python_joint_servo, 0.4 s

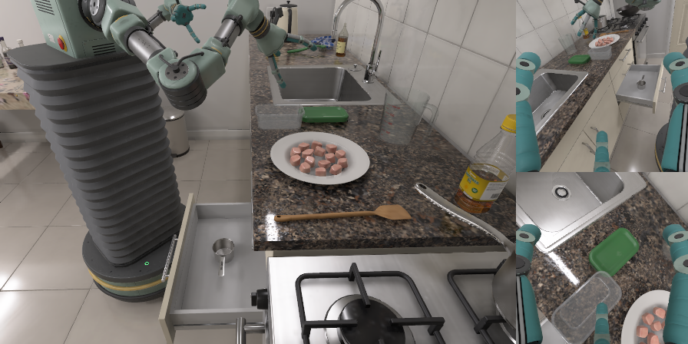R joints -24 67 48 123 -147 93 -82, 422 -558 1110, 71 -17 -68, -32 -94 -10, 142, tips 0 -82 147, 71 41 147, -71 41 147. L joints 50 26 -29 90 -89 98 -161, 478 32 1153, -26 -95 -16, -95 21 24, 142, tips 0 82 147, 71 -41 147, -71 -41 147. Torso joints 433. Camera -366 -1159 1377, 59 56 -58, 69 -73 0
right.servo_j([-0.418, 1.173, 0.839, 2.152, -2.569, 1.621, -1.437])
right.gripper.move(0.142)
right.move_thumb(0.000, -0.082, 0.147)
right.move_index(0.071, 0.041, 0.147)
right.move_middle(-0.071, 0.041, 0.147)
left.servo_j([0.868, 0.458, -0.503, 1.571, -1.559, 1.715, -2.819])
left.gripper.move(0.142)
left.move_thumb(0.000, 0.082, 0.147)
left.move_index(0.071, -0.041, 0.147)
left.move_middle(-0.071, -0.041, 0.147)
torso.move(0.433)

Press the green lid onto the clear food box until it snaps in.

right.servo_j([-0.350, 1.432, 0.505, 1.957, -2.606, 1.621, -1.077])
